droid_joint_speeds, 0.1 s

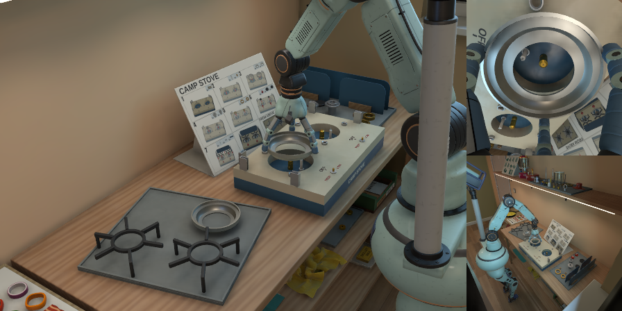R joints 16 24 114 3 36 -14, 423 -120 959, 0 0 -100, 100 -7 0, 142, tips 0 -83 146, 71 41 146, -71 41 146. Torso joints 309. Base. Camera -261 1114 1714, 51 -70 -49, -82 -57 -4

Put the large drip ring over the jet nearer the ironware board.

[0.00, 0.09, 0.01, 0.00, -0.10, 0.00, 0.06, 0.000, 0.000, 0.000, 0.000, 0.000, 0.000, 0.000, 0.000, 0.000, 0.000, 0.000, 0.000, 0.00]
